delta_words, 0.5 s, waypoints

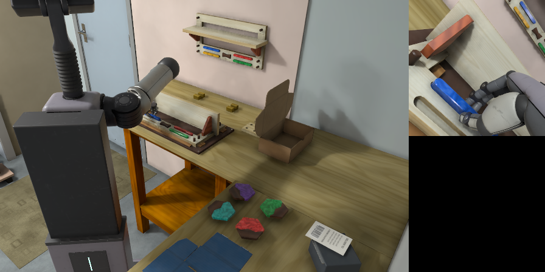R -259 802 1491, 15 96 22, 64 -26 72, 8, tips 13 27 104, 20 47 106, 6 48 105, -8 36 47. Base. Camera 1728, 0 53 85, 100 -1 0

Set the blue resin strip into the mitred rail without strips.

R right 1 down 3 away 1 tipnear 10 tipleft 9 close 8t501514496i498492497m499494498r500500500 B500500500
